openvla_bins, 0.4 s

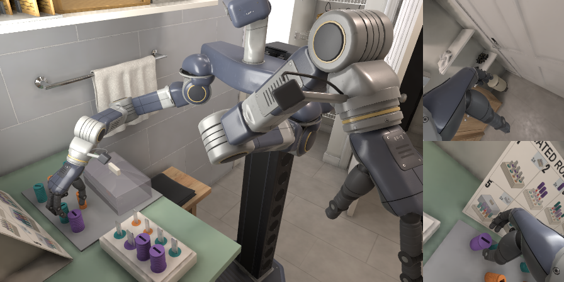R -414 195 895, -2 86 52, -63 39 -67, 46, tips 15 16 125, 24 77 126, 6 77 125, -10 40 66, -22 39 59. L 186 121 355, -2 86 52, -43 -48 77, 96, tips 15 12 123, 21 -106 124, 4 -106 125, -13 -107 122, -28 -104 102. Base. Camera 736, 3 -86 -51

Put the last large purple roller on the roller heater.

128 129 128 128 128 128 122 128 128 128 128 128 128 128 128 128 128 128 128 128 128 128 128 128 128 128 128 128 255 128 128 128 128 128 128 128 128 128 128 128 128 128 128 128 128 128 128
